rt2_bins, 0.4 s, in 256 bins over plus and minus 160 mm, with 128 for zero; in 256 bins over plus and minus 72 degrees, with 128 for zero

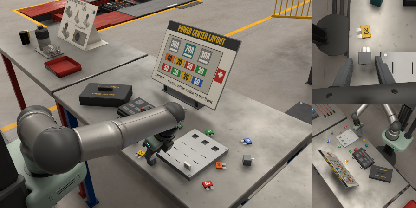R 265 -290 57, 5 42 -91, 99 -12 0, 40. Base. Camera -341 -796 767, 66 52 -54, 59 -80 -5

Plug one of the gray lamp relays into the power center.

0 129 132 101 128 128 125 162 128 128 128
